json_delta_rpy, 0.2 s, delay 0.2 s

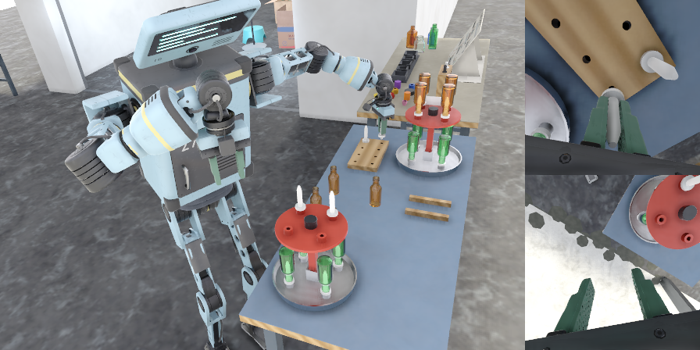R 455 -126 454, 1 0 -100, 26 97 1, 46. L 80 795 83, 0 1 -100, -94 35 0, 12. Base. Camera 1230 -495 995, -72 43 -54, 56 82 -11

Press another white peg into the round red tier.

{"left": {"position": {"x": 6.8, "y": -16.1, "z": 24.8}, "grip": 0.00}}
